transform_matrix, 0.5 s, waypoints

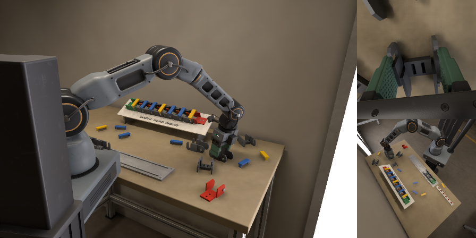R 413 -440 30, 13 16 -98, 77 -64 -1, 55. Base. Camera -558 -397 489, 94 13 -33, 15 -99 3
matrix: 0.626 0.769 0.127 0.413 0.751 -0.639 0.165 -0.440 0.208 -0.008 -0.978 0.030; gripper: 0.055
base: 0.000 0.000 0.000

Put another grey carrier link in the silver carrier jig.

matrix: 0.173 0.984 0.045 0.400 0.964 -0.178 0.198 -0.377 0.203 0.009 -0.979 0.090; gripper: 0.046
